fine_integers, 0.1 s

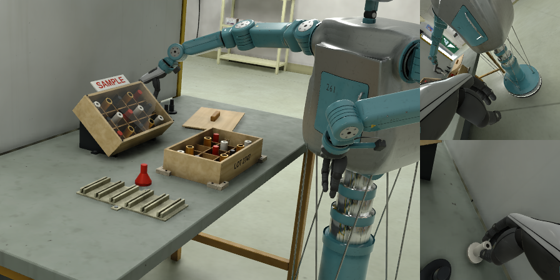R 387 -775 57, 0 0 -100, 86 -50 0, 14, tips 14 31 124, 25 59 126, 6 61 125. L 439 303 111, 0 5 -100, 53 85 4, 24, tips 15 -27 124, 24 -66 125, 6 -66 125. Base. Camera 1419 1230 628, -53 -79 -30, -84 53 8
38669,-77519,5739,27210,15656,-67,1441,1415,3092,12449,2459,5944,12605,613,6123,12498,43885,30288,11126,-8628,-30079,-725,2391,1499,-2734,12413,2395,-6604,12538,614,-6645,12504,0,0,0

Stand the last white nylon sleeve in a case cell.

38668,-77519,6139,27208,15658,-68,0,1614,3971,12247,2335,5334,12392,610,5878,12395,43885,30289,11123,-8628,-30081,-724,2418,1520,-2792,12417,2393,-6547,12526,590,-6661,12501,-1,1,0
